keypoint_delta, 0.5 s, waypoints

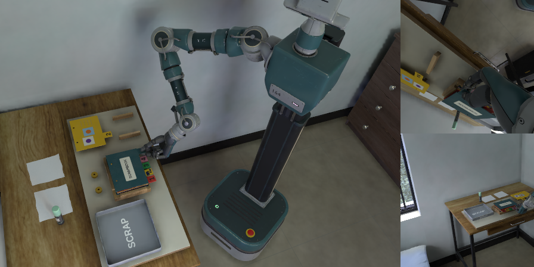R -103 1198 885, -92 10 -37, 10 99 3, 0, tips 15 40 123, 23 52 125, 6 52 125, -10 41 58, -22 41 53. Base. Camera 2010, 8 77 64, 99 -10 0

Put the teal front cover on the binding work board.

R500515500503454501496454498t505537479i495482490m498481488r499502498l500501498 B500500500
